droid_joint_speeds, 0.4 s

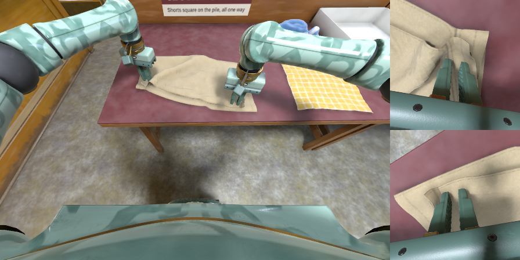R joints 100 37 -90 103 118 -106 114, 526 -154 22, 1 -1 -100, 24 97 0, 12. L joints 101 27 -90 64 120 -105 57, 651 205 23, 0 1 -100, 24 97 1, 12. Torso joints 194. Base. Head 0 62. Camera 197 0 407, 47 0 -88, 0 -100 0

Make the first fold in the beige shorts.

[-0.01, 0.00, 0.00, 0.00, -0.02, 0.01, 0.00, 0.89, -0.01, 0.00, 0.00, 0.00, -0.01, 0.01, -0.01, 0.89, 0.000, 0.000, 0.000, 0.000, 0.00, 0.00]
